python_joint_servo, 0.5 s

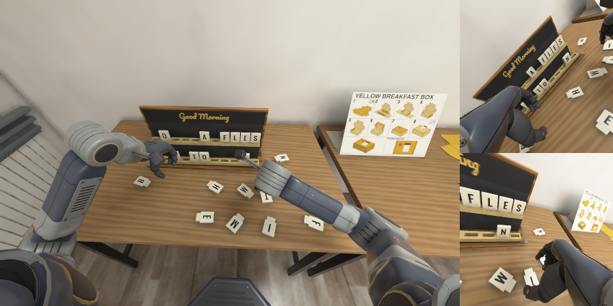R joints 32 51 -81 115 14 -108 97, 463 -100 912, 13 17 -98, 82 -58 1, 38, tips 15 10 125, 15 83 126, 6 43 75, -10 40 66, -21 39 60. L joints 59 55 -56 123 53 -100 21, 432 220 1002, 0 0 -100, -97 26 0, 39, tips 15 -21 124, 23 -74 125, 6 -75 125, -10 -40 66, -21 -39 59. Torso joints 557. Base. Camera 114 4 1419, 69 3 -72, 4 -100 0
right.servo_j([0.550, 0.898, -1.411, 1.999, 0.250, -1.893, 1.700])
right.gripper.move(0.038)
right.move_thumb(0.015, 0.010, 0.125)
right.move_index(0.015, 0.083, 0.126)
right.move_middle(0.006, 0.043, 0.075)
right.move_ring(-0.010, 0.040, 0.066)
right.move_little(-0.021, 0.039, 0.060)
left.servo_j([1.038, 0.956, -0.971, 2.144, 0.933, -1.753, 0.362])
left.gripper.move(0.039)
left.move_thumb(0.015, -0.021, 0.124)
left.move_index(0.023, -0.074, 0.125)
left.move_middle(0.006, -0.075, 0.125)
left.move_ring(-0.010, -0.040, 0.066)
left.move_little(-0.021, -0.039, 0.059)
torso.move(0.557)
base.move(0.000, 0.000, 0.000)

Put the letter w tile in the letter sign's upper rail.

right.servo_j([0.362, 0.805, -1.454, 1.768, 0.120, -1.810, 1.911])
right.move_index(0.015, 0.084, 0.126)
right.move_ring(-0.011, 0.040, 0.066)
right.move_little(-0.021, 0.040, 0.059)
left.servo_j([1.037, 0.959, -0.967, 2.144, 0.937, -1.755, 0.364])
left.gripper.move(0.042)
left.move_thumb(0.015, -0.018, 0.124)
left.move_index(0.023, -0.076, 0.125)
left.move_ring(-0.010, -0.041, 0.066)
left.move_little(-0.021, -0.039, 0.060)
torso.move(0.556)
